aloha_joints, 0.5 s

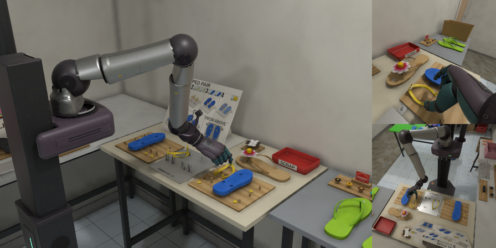R joints 39 78 28 103 32 -58 8, 556 -176 75, 47 7 -88, 24 -97 6, 42, tips 15 8 124, 15 85 125, 7 44 74, -10 40 66, -21 39 60. Torso joints 879. Base. Camera -463 -1082 800, 63 68 -38, 73 -69 -3
[0.678, 1.367, 0.483, 1.790, 0.552, -1.016, 0.141, 0.44, 0.015, 0.008, 0.124, 0.015, 0.085, 0.125, 0.007, 0.044, 0.074, -0.010, 0.040, 0.066, -0.021, 0.039, 0.060, 0.879, 0.000, 0.000, 0.000]

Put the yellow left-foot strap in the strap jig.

[0.689, 1.440, 0.514, 1.744, 0.632, -1.046, 0.200, 0.43, 0.015, 0.008, 0.124, 0.015, 0.085, 0.125, 0.007, 0.044, 0.074, -0.010, 0.040, 0.066, -0.021, 0.039, 0.059, 0.879, 0.000, 0.000, 0.000]
